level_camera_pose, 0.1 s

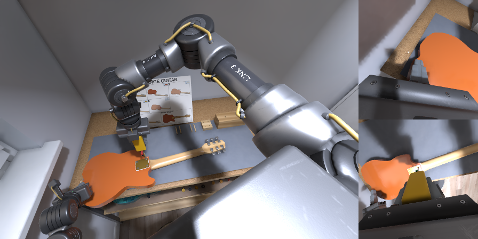R -168 516 331, 0 100 1, 98 0 18, 42. L -432 672 202, -32 70 63, 89 0 45, 0. Base. Camera 747, 0 75 66, 100 0 0
R458629333500600501598500518042 L392668301468570563589500545000 B500500500

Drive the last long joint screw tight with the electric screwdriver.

R458629333500600501598500518032 L392669301468571563589500545000
